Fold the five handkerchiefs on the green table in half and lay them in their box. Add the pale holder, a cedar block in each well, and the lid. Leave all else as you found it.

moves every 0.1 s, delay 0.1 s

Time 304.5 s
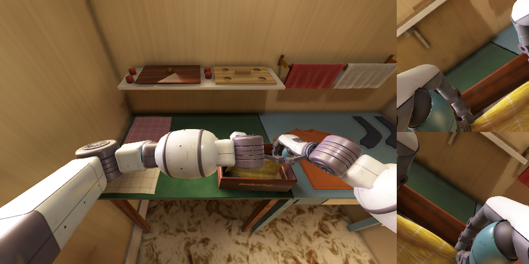C544 R585635349500599511502489599000t522554650i530570653m506567652e661593230 L541635351500599511494511401000t522451653i533437655m506441654e424603322 E500546

hold
L500500500
hold
hold
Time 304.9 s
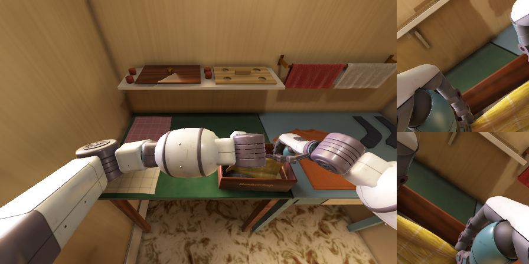C544 R585634348500600510502490600000t522554650i530570653m506567652e661592230 L541633350501600510494510401000t522451653i533437655m506441654e425603322 E500546

hold
R500497499 L500497499
R500494497 L500494498
R500491496 L500491496
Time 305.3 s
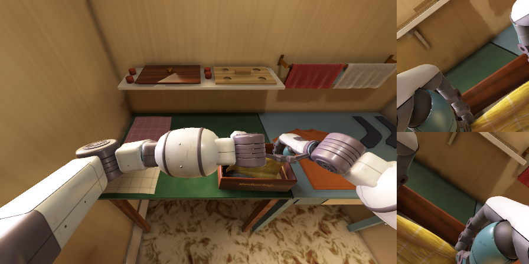C544 R585633348500600510502490600000t522554650i530570653m506567652e661592230 L541633350500600510494510401000t522451653i533437655m506441654e425603322 E500546

R500490494 L500490494e501495503
R500490493 L500490493e502495503
R500492491 L500492492e502497502
R500494489 L500495489e503500501
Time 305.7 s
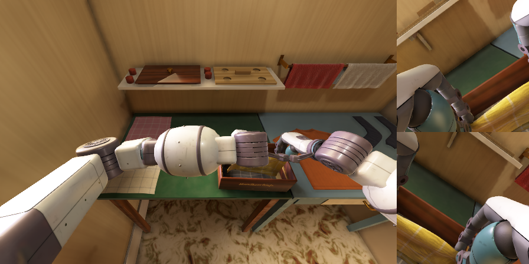C544 R585630346500600510502490599000t522554650i530570653m506567652e663589230 L541629348501599510494510401000t522451653i533437655m506441654e425601323 E500546

R501495488 L500495487
R501497487 L500496486
R501498486 L500498486
R500499485 L500500485
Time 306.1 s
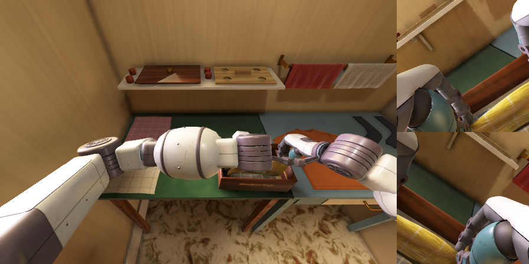C544 R585627341500600510502490600000t522554650i530570653m506567652e665584226 L541627343501600510494510401000t522451653i533437655m506441654e426602323 E500546

R499500485 L500501486
R500503492 L500503491
R500506499 L500506499
R500509507 L500509507e497499500
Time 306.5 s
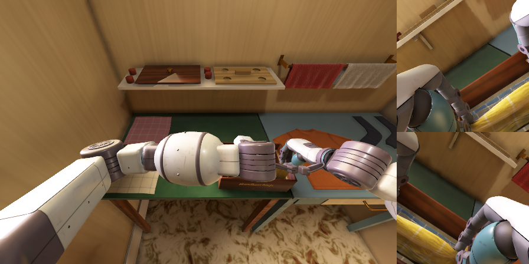C544 R585628336500600510502490600000t522554650i530570653m506567652e667579223 L541627338501599510494510401000t522451653i533437655m506441654e428603322 E500546

R500511511 L500511512
R500511512 L499510513
R500509511 L499510511
R500508510 L500508509
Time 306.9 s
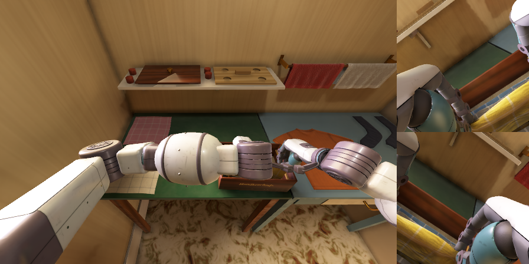C544 R585632339500600509502491600000t522554650i530570653m506567652e665584224 L541631341500600510494510401000t522451653i533437655m506441654e426604322 E500546

R500508509 L500507508
R500506507 L500506508
R500504505 L500504506
R501502504 L500502503
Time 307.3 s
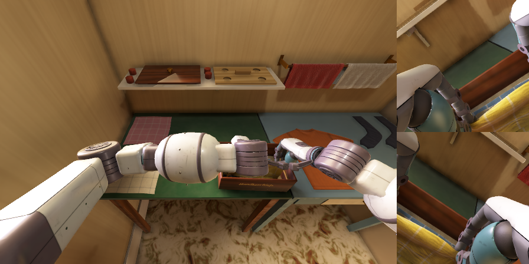C544 R585635343500600509502491600000t522554650i530570653m506567652e663589226 L541635345500600510494510401000t522451653i533437655m506441654e425604321 E500546

hold
hold
hold
hold
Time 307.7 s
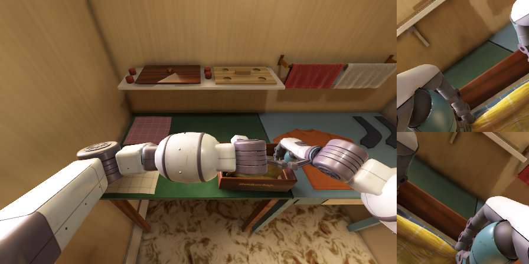C544 R585635344500600510502490600000t522554650i530570653m506567652e662590227 L541635346500600510494510401000t522451653i533437655m506441654e425604321 E500546

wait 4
R500500502 L500501504
R500500505 L500501507
R500500507 L500502510e498496502
R500501507 L500502510e498495502
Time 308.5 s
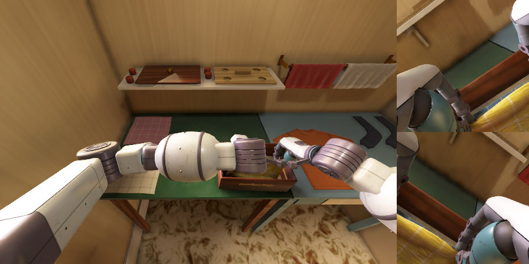C544 R585635345500600510502490600000t522554650i530570653m506567652e662591227 L541635348500600510494510401000t522451653i533437655m506441654e425604321 E500546

R500500507 L500501510
R500500507 L499501508
L499501505
hold
